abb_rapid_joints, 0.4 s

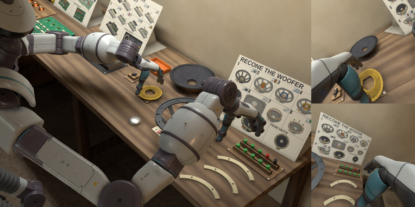R joints 91 50 -42 94 56 -84 27, 847 -351 230, 0 1 -100, 100 4 0, 119, tips 21 -14 152, 30 130 154, 6 130 155. L joints 74 50 -50 119 31 -95 73, 711 252 55, 1 1 -100, -92 -40 -1, 119, tips 21 13 152, 30 -129 154, 6 -130 155. Torso joints 426. Base. Camera 215 -1285 1172, 26 75 -60, 95 -30 3
T_ROB_R: MoveAbsJ [91.3,50.0,-41.8,93.7,55.7,-83.9,26.6], vmax, fine, tool0;
T_ROB_R: g_MoveTo 119.0;
T_ROB_R: Set_thumb [21.3,-13.6,151.9];
T_ROB_R: Set_index [29.9,129.6,153.6];
T_ROB_R: Set_middle [5.7,130.3,154.5];
T_ROB_L: MoveAbsJ [74.2,50.4,-50.4,118.9,30.6,-95.4,72.6], vmax, fine, tool0;
T_ROB_L: g_MoveTo 119.0;
T_ROB_L: Set_thumb [21.3,13.4,152.0];
T_ROB_L: Set_index [29.6,-129.3,153.5];
T_ROB_L: Set_middle [5.8,-130.4,154.8];
Set_torso [425.8];
Set_base [0.0,0.0,0.0];

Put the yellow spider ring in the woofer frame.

T_ROB_R: Set_thumb [21.2,-13.5,151.9];
T_ROB_R: Set_index [30.0,129.5,153.6];
T_ROB_L: MoveAbsJ [73.6,50.2,-50.6,118.5,29.9,-94.7,72.7], vmax, fine, tool0;
T_ROB_L: Set_thumb [21.5,12.8,152.0];
T_ROB_L: Set_index [29.5,-129.5,153.4];
T_ROB_L: Set_middle [5.8,-130.0,154.6];
Set_base [0.1,-0.1,0.0];
